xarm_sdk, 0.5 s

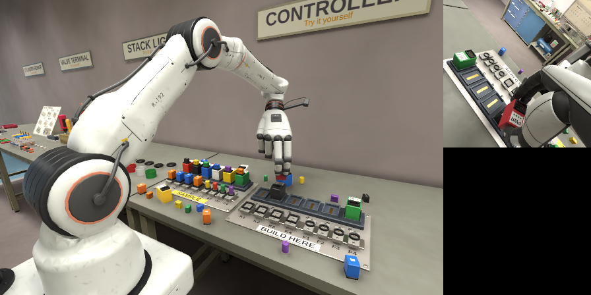R 612 -153 874, 0 -1 -100, -94 -34 0, 51, tips 21 30 176, 34 102 178, 9 103 178, -14 61 79, -31 60 72. Base. Camera -85 -353 1150, 82 51 -28, 52 -85 -4
arm.set_servo_cartesian([611.9, -153.3, 873.7, -180.0, -0.5, -70.1])
arm.set_gripper_position(319)
arm.move_thumb(20.9, 29.7, 176.4)
arm.move_index(33.6, 101.8, 178.4)
arm.move_middle(9.3, 102.5, 177.7)
arm.move_ring(-14.3, 61.1, 79.5)
arm.move_little(-31.4, 59.6, 71.9)
base.move(0.0, 0.0, 0.0)

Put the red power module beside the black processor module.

arm.set_servo_cartesian([588.0, -107.1, 859.0, -180.2, 0.2, -90.0])
arm.set_gripper_position(227)
arm.move_thumb(23.1, 60.7, 168.4)
arm.move_index(31.8, 85.0, 174.8)
arm.move_middle(8.2, 87.9, 173.4)
arm.move_ring(-14.8, 60.8, 79.2)
arm.move_little(-30.8, 59.6, 71.8)
base.move(-0.1, 0.1, 0.0)
